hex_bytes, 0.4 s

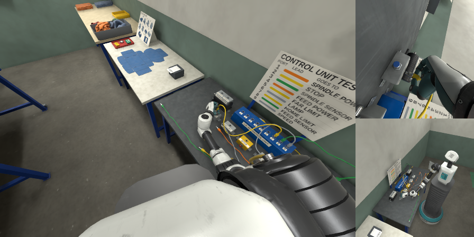R 292 656 539, 90 32 30, -32 0 95, 3, tips 17 34 106, 18 59 107, 6 45 62, -10 44 56, -22 42 51. Base. Head -18 55. Camera 730, 0 82 57, 100 0 0

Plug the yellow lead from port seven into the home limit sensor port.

852801815800800800FFF800800800800800800800800800800800800800800800800800800800800
